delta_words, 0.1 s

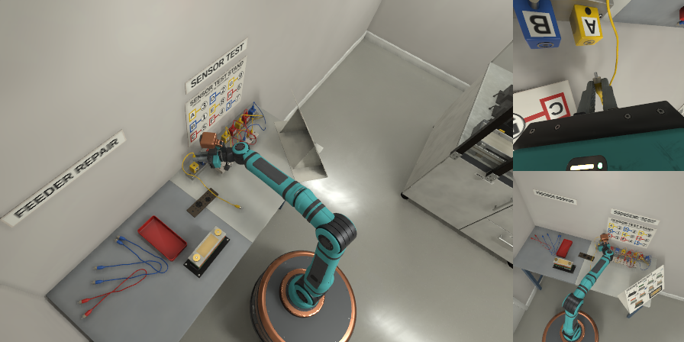R -113 1193 769, -95 31 1, -1 0 -100, 13. Camera 1339, 13 85 51, 99 -15 0

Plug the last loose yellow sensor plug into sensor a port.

R down 9 tipaway 0 close 13
